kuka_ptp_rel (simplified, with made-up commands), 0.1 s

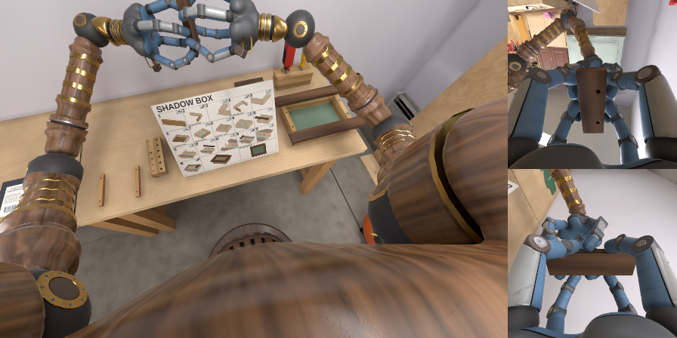R joints 56 54 -71 120 99 -36 17, 683 -5 445, 34 94 1, 68 -25 69, 69, tips 0 -43 179, 42 -1 179, -1 46 179, -46 1 179. L joints 35 58 -56 82 136 -82 -112, 690 11 411, -34 -94 0, 66 -24 -71, 64, tips 0 42 178, 42 -3 178, 2 -42 177, -42 2 178. Torso joints 321. Base. Camera 96 -16 743, 40 -11 -91, -26 -97 0

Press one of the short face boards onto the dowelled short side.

R: GRIP(50.1)
R: SET_thumb({thumb_x 0.0, thumb_y 1.2, thumb_z -0.3})
R: SET_index({index_x -1.7, index_y 0.8, index_z -0.8})
R: SET_middle({middle_x 1.1, middle_y -1.0, middle_z -0.4})
R: SET_ring({ring_x 2.2, ring_y -0.3, ring_z -0.2})
L: GRIP(48.7)
